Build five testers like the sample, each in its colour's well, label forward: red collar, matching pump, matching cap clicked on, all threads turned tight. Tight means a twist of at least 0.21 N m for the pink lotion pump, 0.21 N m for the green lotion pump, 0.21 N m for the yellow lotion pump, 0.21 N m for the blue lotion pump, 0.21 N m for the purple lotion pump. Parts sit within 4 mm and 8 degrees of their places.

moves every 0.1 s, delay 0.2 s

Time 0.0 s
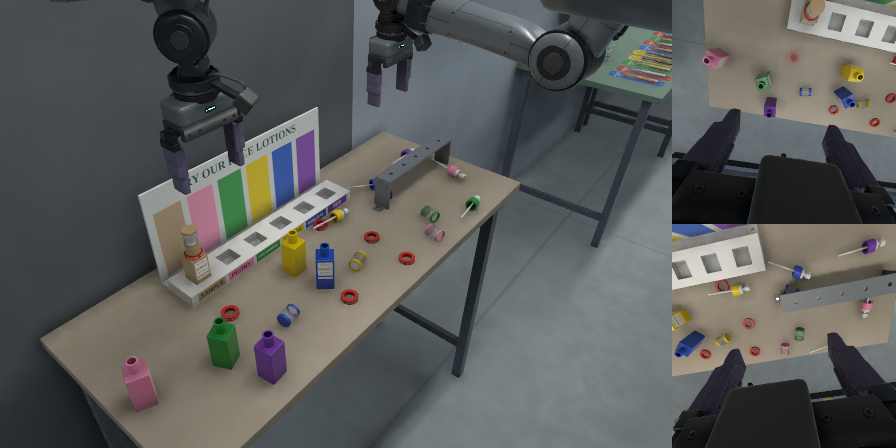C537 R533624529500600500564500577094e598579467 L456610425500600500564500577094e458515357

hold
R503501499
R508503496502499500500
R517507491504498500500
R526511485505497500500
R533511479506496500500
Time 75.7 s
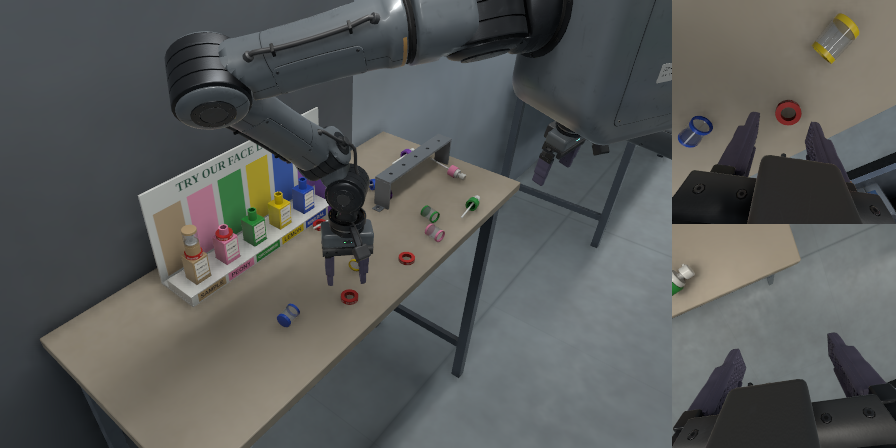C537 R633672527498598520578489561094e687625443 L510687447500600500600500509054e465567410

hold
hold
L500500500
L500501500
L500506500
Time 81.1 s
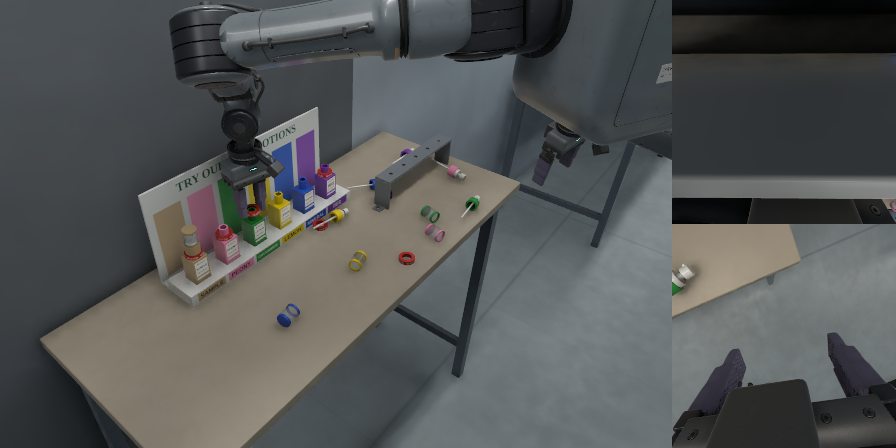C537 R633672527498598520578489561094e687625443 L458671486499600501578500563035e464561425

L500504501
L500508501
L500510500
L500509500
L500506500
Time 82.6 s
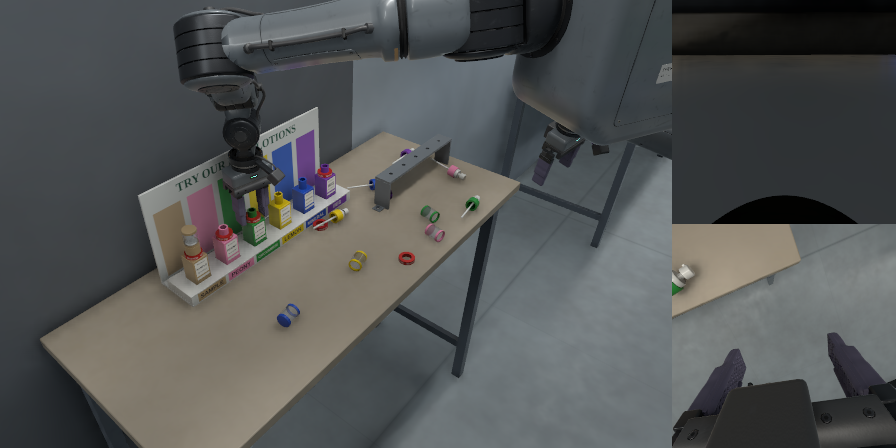C537 R633672527498598520578489561094e687625443 L458676487499600501578500563046e464563426

L501476488
L504470475
L506471463
L507476455499500499500
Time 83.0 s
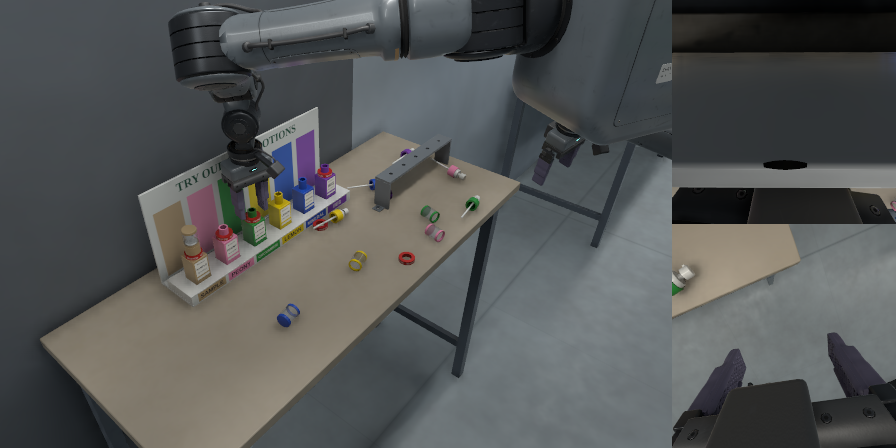C537 R633672527498598520578489561094e687625443 L459668483499600501578500563046e463558418

L508479453
L507481455
L506484460
L506487468
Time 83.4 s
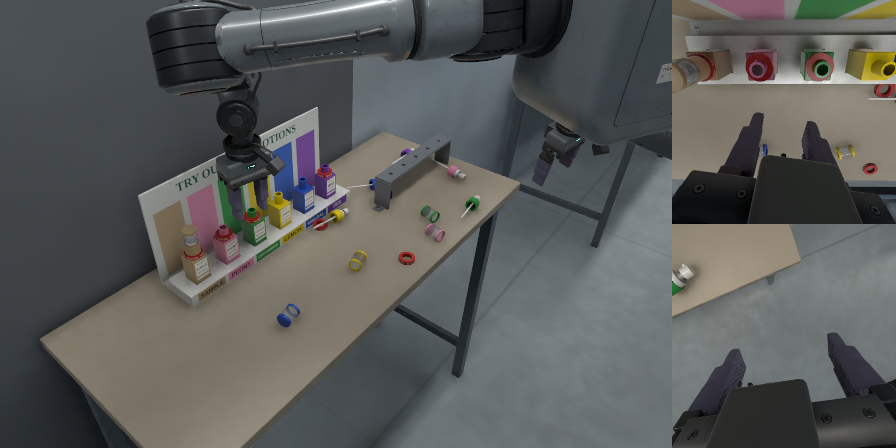C537 R633672527498598520578489561094e687625443 L462657464500600500578500563046e466552397

L504491479
L502495488
L501497494
L500499498
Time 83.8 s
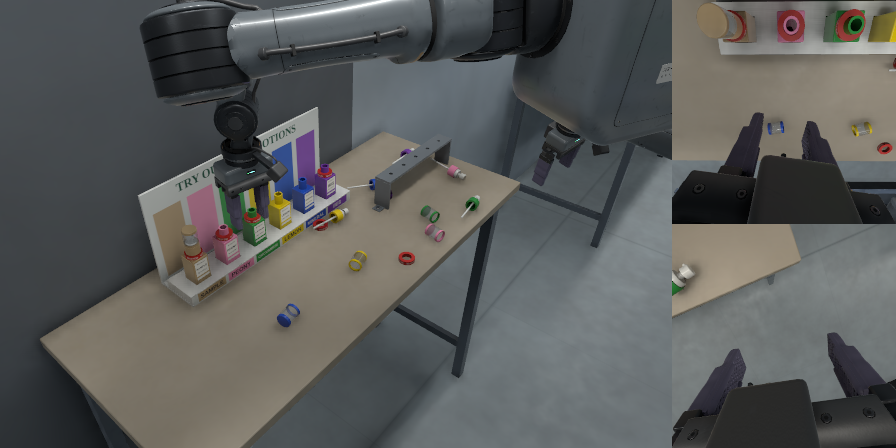C537 R633672527498598520578489561094e687625443 L464652452500600500578500563046e469549386

hold
hold
hold
B503495500
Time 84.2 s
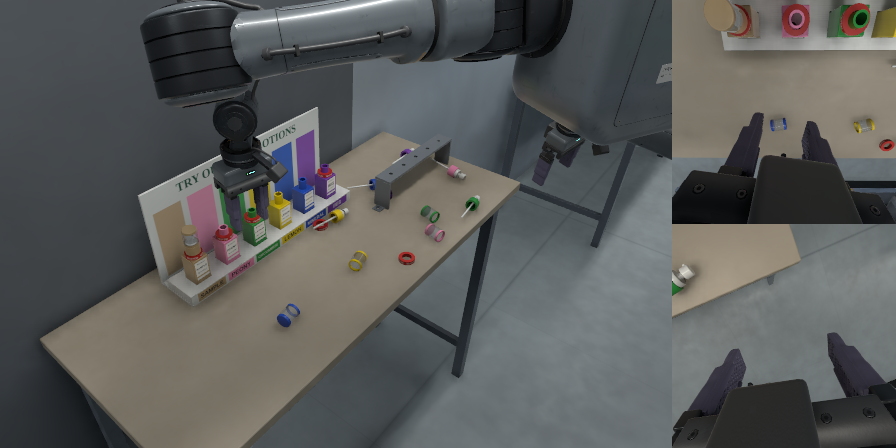C537 R633672527498598520578489561094e687625443 L464652451500600500578500563046e469549385

B508485500
B513474500
B518464500
B523455500
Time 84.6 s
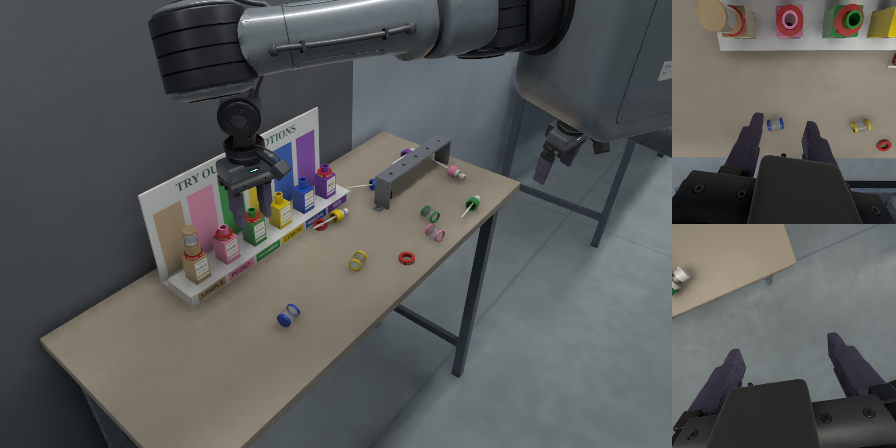C537 R637672532498598520578489561094e692625448 L468651456500600500578500563046e474549391

B526449500
B528445500
B529444499
B528444499
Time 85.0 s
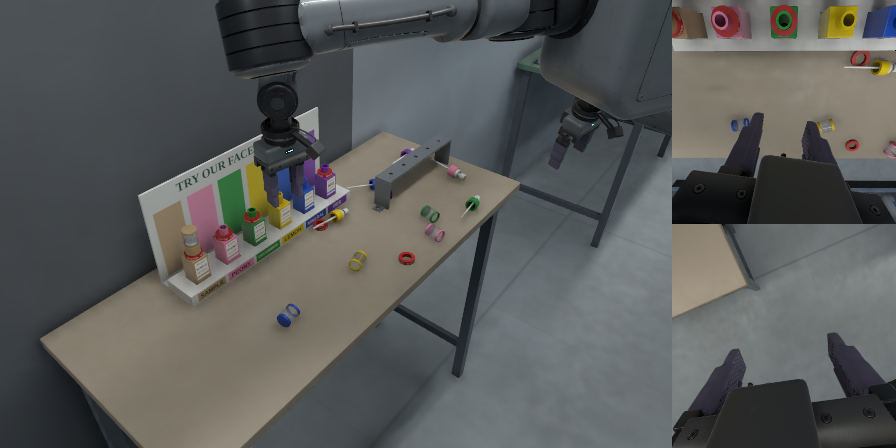C537 R653672551498598520578489561094e707625467 L484652475500600500578500563046e489549409

B527447500
B525451500
B522458500
B517466500
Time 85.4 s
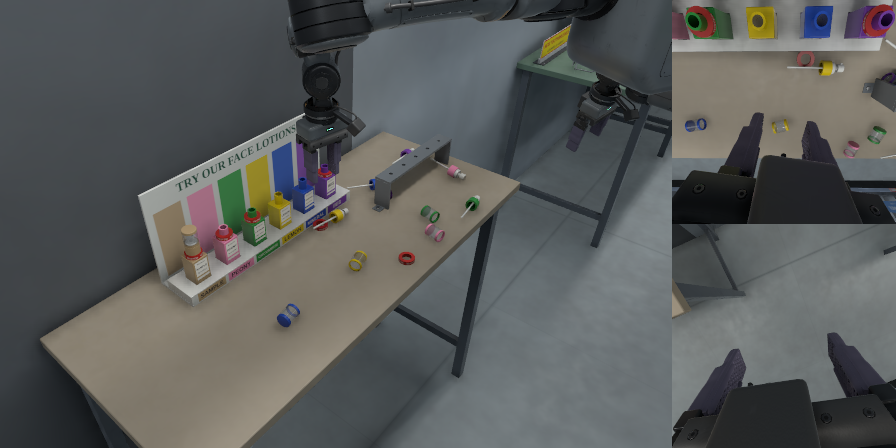C537 R670672571498598520578489561094e724625487 L501652495500600500578500563046e506549430

B512476500
B507486500
hold
hold
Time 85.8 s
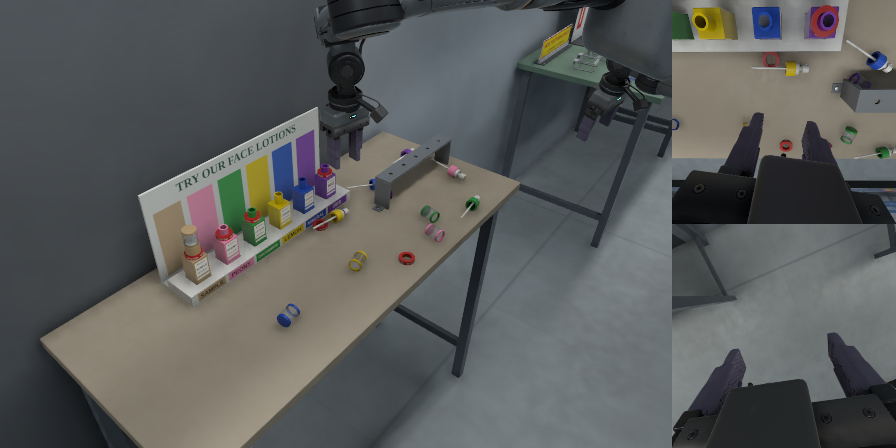C537 R678672582498598520578489561094e732625497 L509652506500600500578500563046e514549440

hold
hold
hold
hold
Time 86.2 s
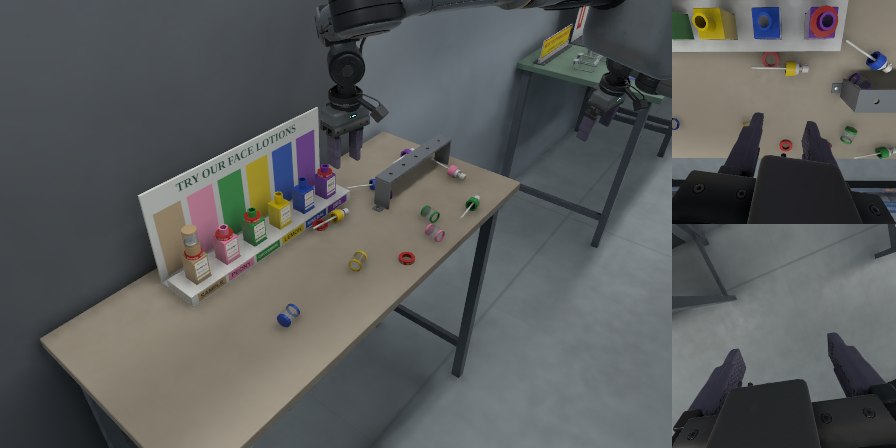C537 R678672581498598520578489561094e732625497 L509652505500600500578500563046e514549440

hold
L505504496500501500508
L511510492500503500500
L519518484500511500500
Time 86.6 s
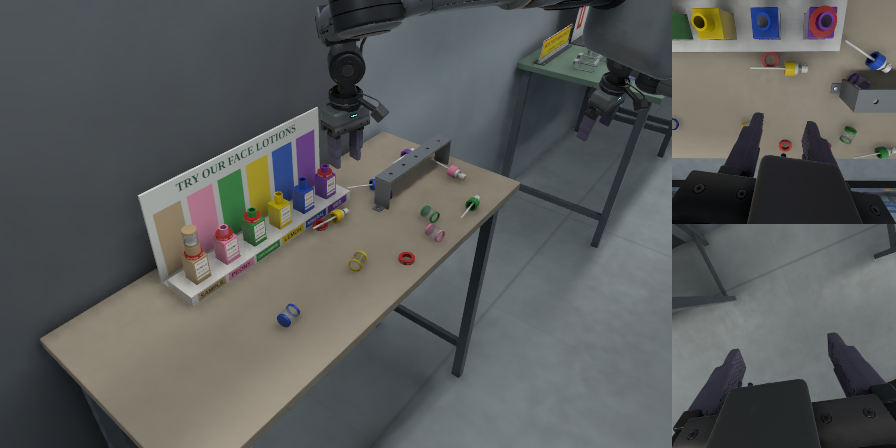C537 R678672581498598520578489561094e732625497 L510652505500600500578500562046e514549440

L525525478500519500500
L530529475500526500500
L532530474500530500500
L533531473500531500500
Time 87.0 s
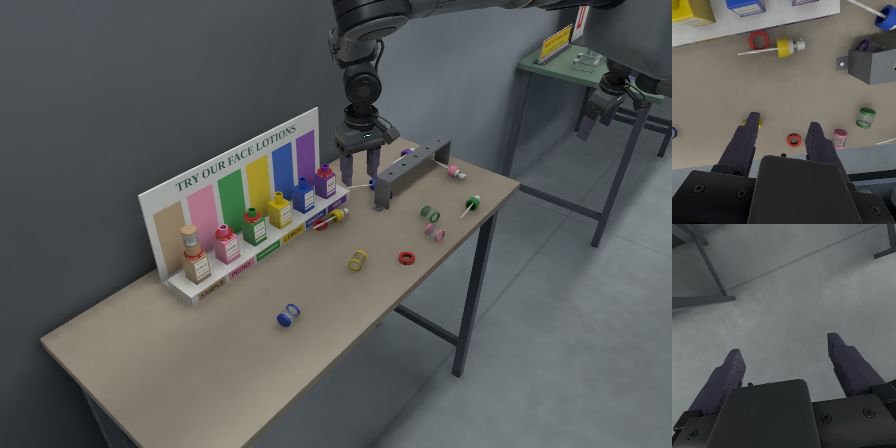C537 R678672581498598520578489561094e732625497 L520662496500600500592500540054e516549437

L532531473500531500500
L532530474500531500500
L530529475500529500500
L525527479500522499500
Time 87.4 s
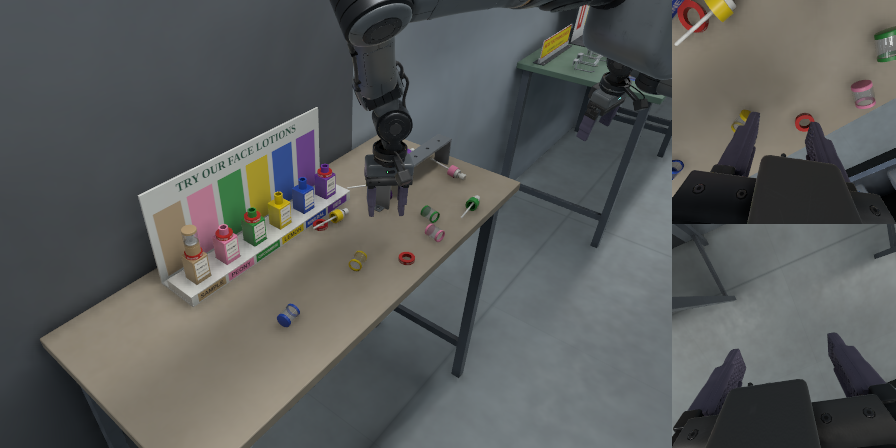C537 R678672581498598520578489561094e732625497 L534676484500600500600500493054e515550438

L519524484500514499500
L511519491501507500500
L505513497
hold
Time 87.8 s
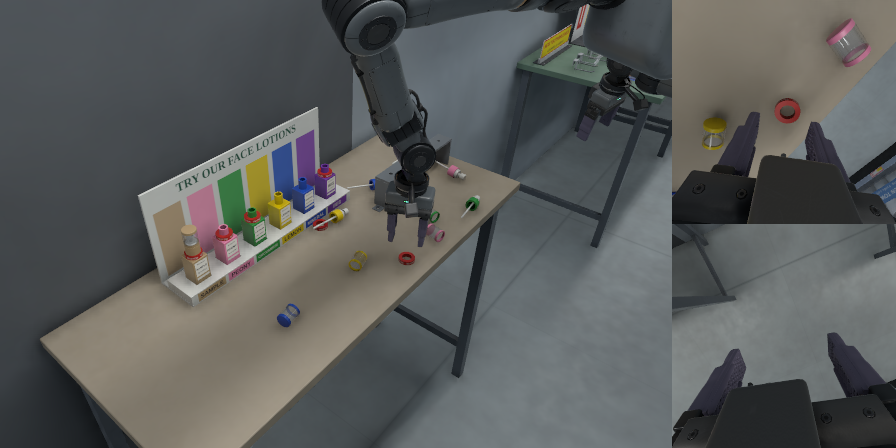C537 R678672581498598520578489561094e732625497 L543687477500600500595500470054e514555442

L499501500
hold
hold
hold
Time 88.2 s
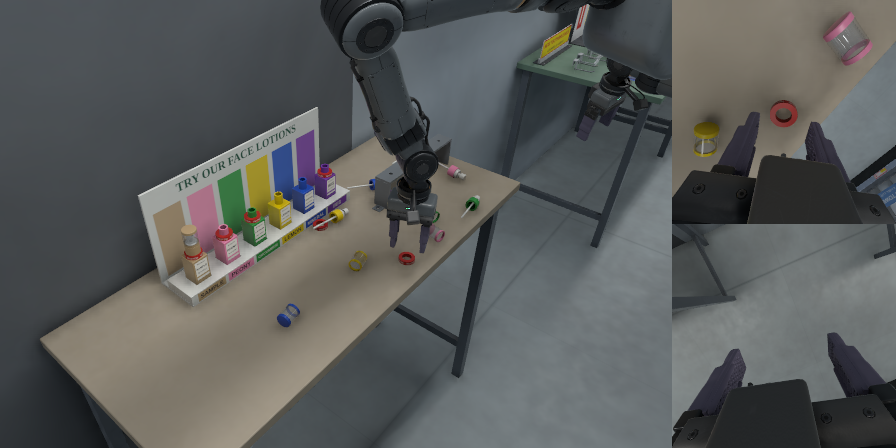C537 R678672581498598520578489561094e732625497 L543688477500600500595500470054e514556443

hold
hold
L500500501
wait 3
L500506500
L500512500
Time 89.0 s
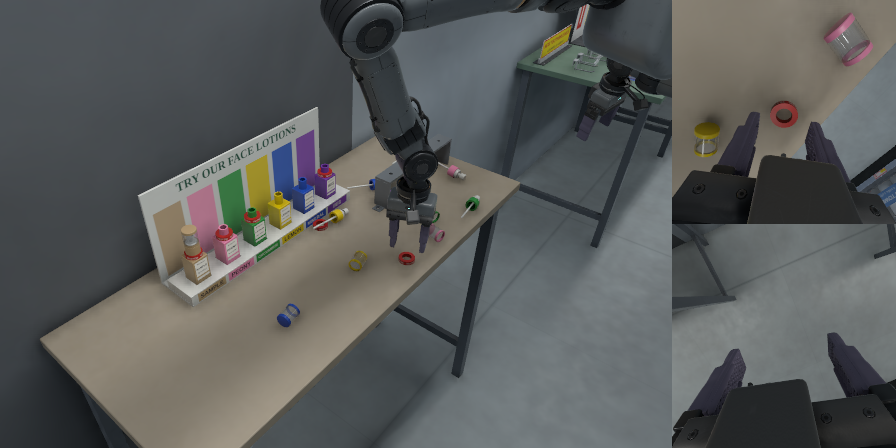C537 R678672581498598520578489561094e732625497 L543688477500600500595500470054e513556443

L500517500
L500518500499500500471
L500514499
L500508500
